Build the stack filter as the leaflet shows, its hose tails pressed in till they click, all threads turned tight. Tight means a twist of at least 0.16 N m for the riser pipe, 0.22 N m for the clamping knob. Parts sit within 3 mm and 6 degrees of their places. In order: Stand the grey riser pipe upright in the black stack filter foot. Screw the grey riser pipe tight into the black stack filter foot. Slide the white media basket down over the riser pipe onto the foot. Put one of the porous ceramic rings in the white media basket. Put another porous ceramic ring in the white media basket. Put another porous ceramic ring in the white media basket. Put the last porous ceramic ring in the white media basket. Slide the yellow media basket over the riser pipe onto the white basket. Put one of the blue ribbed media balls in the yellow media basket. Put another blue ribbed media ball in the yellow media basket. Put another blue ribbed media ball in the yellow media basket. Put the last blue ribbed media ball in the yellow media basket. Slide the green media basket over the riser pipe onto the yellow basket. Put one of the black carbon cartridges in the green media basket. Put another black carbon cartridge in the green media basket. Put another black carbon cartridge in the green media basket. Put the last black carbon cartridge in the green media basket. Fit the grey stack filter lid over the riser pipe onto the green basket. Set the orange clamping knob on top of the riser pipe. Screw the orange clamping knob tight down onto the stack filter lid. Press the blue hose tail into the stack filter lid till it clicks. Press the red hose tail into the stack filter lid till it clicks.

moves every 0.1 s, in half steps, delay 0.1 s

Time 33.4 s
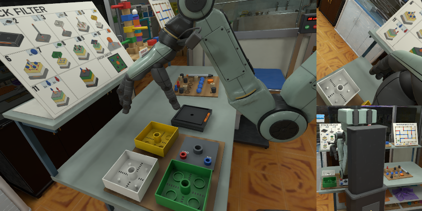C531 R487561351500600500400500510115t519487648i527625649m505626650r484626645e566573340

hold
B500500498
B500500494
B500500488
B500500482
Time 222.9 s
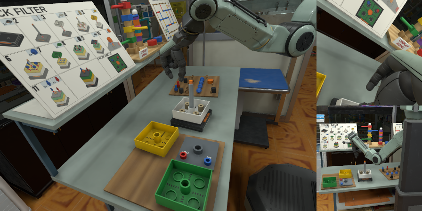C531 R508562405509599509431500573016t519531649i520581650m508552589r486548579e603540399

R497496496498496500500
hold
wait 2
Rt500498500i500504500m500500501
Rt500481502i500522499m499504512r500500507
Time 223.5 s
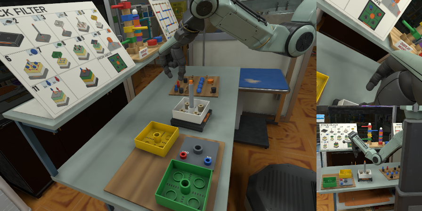C531 R508561404509599508430500571016t519531649i520581650m508552589r486548579e603540399

Rt500454497i499551491m497533540r498511531
Rt500437483i503560482m495571542r496554554
Rt498447478i504546480m497592523r495596539
Rt499468479i506523487m500568501r497588513
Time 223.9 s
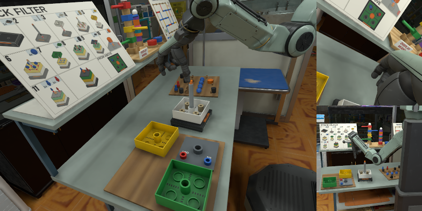C531 R508561404509599508430500571097t520489647i520628643m505582629r484560614e603540399

Rt500487488i505513491r502557489
Rm501514494r503521490
Rt501498498r502510494
R497506496498498502500t501504503i501495505m500499503r501498503
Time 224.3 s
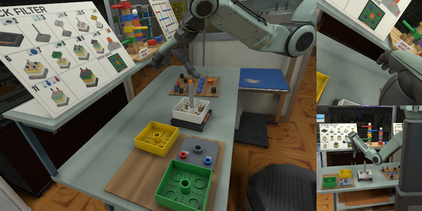C531 R508561404509599508430500571115t519457626i527654627m505651629r483652625e603540399

R490518492495496505500t500507507i500490509m500492508r500492508
R480534484490492510500t500511510i500488511m500489511r500489511
R470550474484490513500t500512509i500488510m500489510r500489510
R464562466481488516500t500512508i500494504r500495504
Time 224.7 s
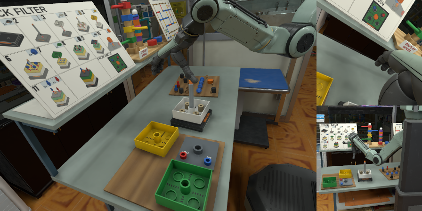C531 R505565402505600505427500569115t519463633i527646635m505647635r484647631e605542400

R460568465477486519500i500494504m500494504r500495504
R458568466475484519500t500501503i500498501m500499500r500496502
R460570465475484519500t500494496i500496502m500499500
R460570465475486519500t500492495i500498501m500498501
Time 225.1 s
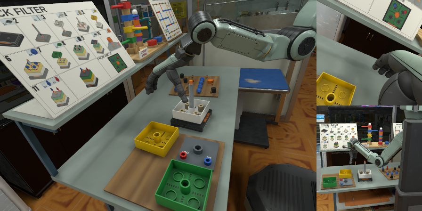C531 R496580394493599489420501561115t519475641i527638641m505639642r484640638e609545402

R458570466475486517500t500499498i500499501
R465568470479488515500t500503501
R476564481484494511500t500505502
R488552490491496508500t500504502
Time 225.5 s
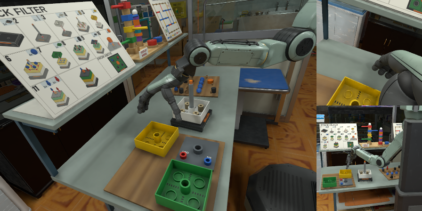C531 R487595386484595472414501551115t519471638i527637642m505637643r484638638e609546404

R495532497t500503501i500498501m500499501
R500518500498500502500t500499500i501500500m500500501
Rt500500501i500499500m501500500
Ri500501500m500501500
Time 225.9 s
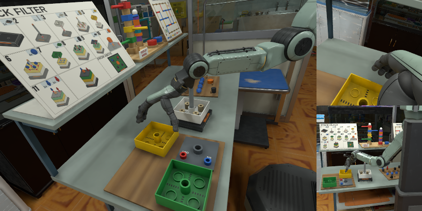C531 R485603384482593468413500550115t519475640i527636643m505637643r484638638e609546405

R500500500t501501501
Rt500501500i500501500
R500508500
R498524500m500499500
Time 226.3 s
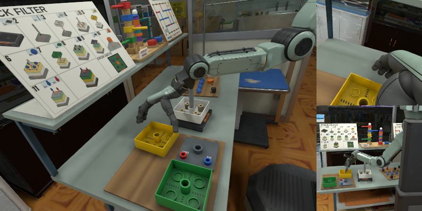C531 R485603384481593468413500550115t520475641i527637642m505638643r484638638e609546405

R498534500
R498538500
R498534500
R500526500
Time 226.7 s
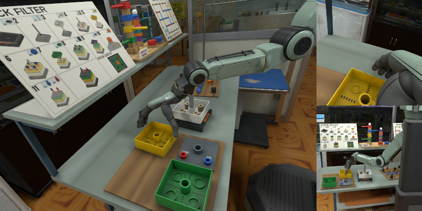C531 R485610384482593468413500550115t519476641i527637642m505637643r484638638e608545405

R500516500
hold
R500500500
Rt500501501i500497502m500498502r500499501
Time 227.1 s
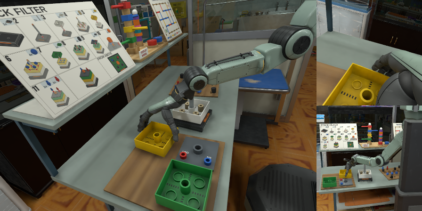C531 R485614384481593468413500550115t519476641i527637642m505637643r484638638e607544405

Rt500504503i500494504m500495504r500496503
Ri500494504m500494504
Rt500504502i500493504m500493503r500495503
Rt500503502i500492504m500493503r500495503
